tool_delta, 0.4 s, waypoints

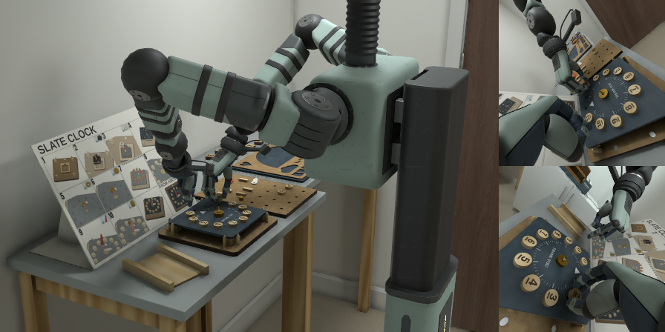R -76 677 1661, 1 100 -1, -80 0 -60, 16, tips 12 25 105, 19 52 105, 5 54 105, -9 35 50. L -141 646 1541, -1 100 0, -15 0 -99, 0, tips 18 -37 67, 14 -40 105, 5 -36 62, -8 -34 55. Base. Camera 741, 0 34 94, 100 0 0

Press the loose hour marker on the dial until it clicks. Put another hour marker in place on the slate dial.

R500499501500500499485t500506499i500498499m500497499r500500500 L500499500500500500500t500500500i500500500m500500500r500500500 B500500500
